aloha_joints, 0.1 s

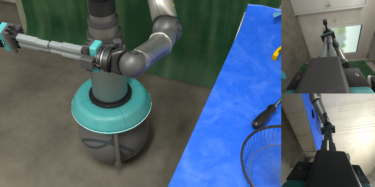R joints 66 44 -89 90 -1 44 -9, 419 43 208, -1 100 0, 23 0 97, 6. L joints 24 26 -6 87 116 -86 18, 417 69 209, 1 -100 0, -1 0 100, 6. Torso joints 187. Camera 1119 605 823, -68 -28 -68, -36 93 -2
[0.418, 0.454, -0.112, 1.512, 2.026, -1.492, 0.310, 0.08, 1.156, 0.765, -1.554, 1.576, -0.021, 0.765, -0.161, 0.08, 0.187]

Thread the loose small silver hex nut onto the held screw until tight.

[0.409, 0.400, -0.049, 1.518, 1.967, -1.540, -0.190, 0.00, 1.233, 0.762, -1.668, 1.575, 0.099, 0.767, 0.264, 0.00, 0.187]
